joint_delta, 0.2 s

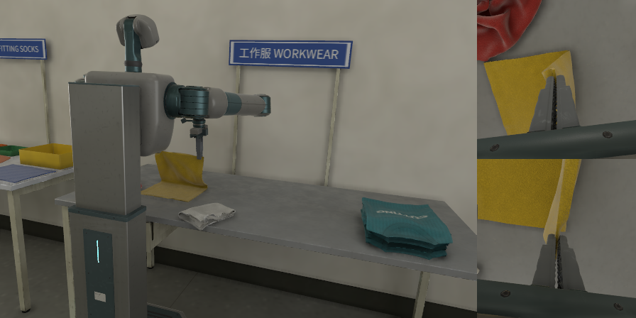R joints 88 26 -97 113 -101 84 -1, 552 -67 994, 10 0 -99, 99 -3 10, 4. L joints 98 40 -109 118 83 -74 -13, 554 181 1005, 10 -1 -99, 99 -3 10, 3. Torso joints 795. Base. Camera -1044 -733 1375, 94 26 -22, 28 -96 5

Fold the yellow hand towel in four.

R482504484569448502570499 L482516487574438503570497 B500500500
